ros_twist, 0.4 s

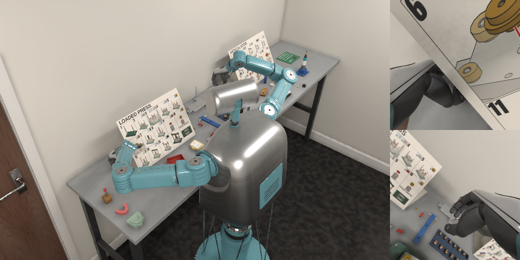R 427 -353 297, 0 0 -100, 100 0 0, 28, tips 15 25 124, 23 69 125, 7 68 126. L 604 262 16, 0 0 -100, -99 -17 0, 24, tips 14 -26 124, 24 -65 125, 6 -65 124. Base. Camera -581 991 1388, 51 -57 -64, -75 -66 0

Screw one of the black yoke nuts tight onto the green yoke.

right_twist: {linear: {x: 0.000, y: 0.000, z: 0.000}, angular: {x: 0.00, y: 0.00, z: 0.00}}
right_gripper: {position: 0.028}
right_thumb: {thumb_x: 0.000, thumb_y: 0.000, thumb_z: 0.000}
right_index: {index_x: 0.000, index_y: 0.000, index_z: 0.000}
right_middle: {middle_x: 0.000, middle_y: 0.000, middle_z: 0.000}
left_twist: {linear: {x: -0.002, y: -0.002, z: 0.100}, angular: {x: 0.00, y: 0.00, z: 0.11}}
left_gripper: {position: 0.009}
left_thumb: {thumb_x: 0.000, thumb_y: 0.000, thumb_z: 0.000}
left_index: {index_x: 0.000, index_y: 0.000, index_z: 0.000}
left_middle: {middle_x: 0.000, middle_y: 0.000, middle_z: 0.000}
cmd_vel: {linear: {x: 0.000, y: 0.000}, angular: {z: 0.000}}
